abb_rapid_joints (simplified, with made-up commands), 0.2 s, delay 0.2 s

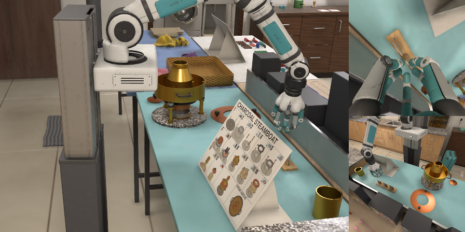R joints -2 58 84 15 41 -113, 656 61 158, -3 16 -99, -23 96 17, 24, tips 0 -20 146, 19 -6 146, 12 16 147, -12 16 147, -19 -6 147. Torso joints 860. Base. Camera 136 -1436 847, 6 92 -39, 100 -6 2
MoveAbsJ [-1.8,58.2,83.6,14.8,40.5,-113.1], v10, fine, tool0;
g_MoveTo 24.3;
Set_thumb [0.0,-20.0,146.4];
Set_index [19.1,-5.8,146.3];
Set_middle [11.9,16.4,146.7];
Set_ring [-12.0,16.2,146.7];
Set_little [-19.4,-5.9,146.5];
Set_torso [860.1];
Set_base [0.0,0.0,0.0];

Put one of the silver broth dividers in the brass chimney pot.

MoveAbsJ [0.5,67.7,74.9,15.2,39.7,-110.1], v200, fine, tool0;
Set_thumb [0.0,-20.4,146.8];
Set_index [19.6,-6.6,147.1];
Set_middle [11.7,16.4,146.8];
Set_ring [-11.8,16.2,146.8];
Set_little [-19.3,-5.8,146.6];
Set_base [-0.1,0.2,0.0];
